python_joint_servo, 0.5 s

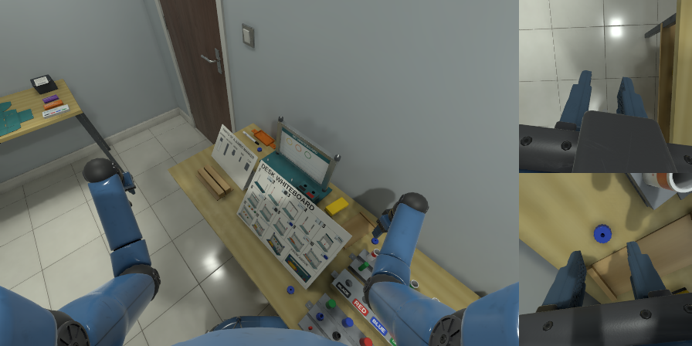R joints 35 18 76 0 -94 -46, 461 -485 89, 0 0 -100, -18 98 0, 48. L joints 28 20 96 -4 -94 -2, 554 488 240, 30 24 -92, 47 -88 -7, 32. Torso joints 749. Base. Head 0 52. Camera 106 0 918, 62 0 -78, 0 -100 0
right.servo_j([0.616, 0.313, 1.320, 0.000, -1.632, -0.801])
right.gripper.move(0.048)
left.servo_j([0.494, 0.356, 1.684, -0.069, -1.646, -0.034])
left.gripper.move(0.032)
torso.move(0.749)
base.move(0.000, 0.000, 0.000)
head.move(-0.001, 0.900)

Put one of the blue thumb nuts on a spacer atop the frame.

right.servo_j([0.622, 0.347, 1.086, 0.001, -1.431, -0.807])
head.move(0.000, 0.902)
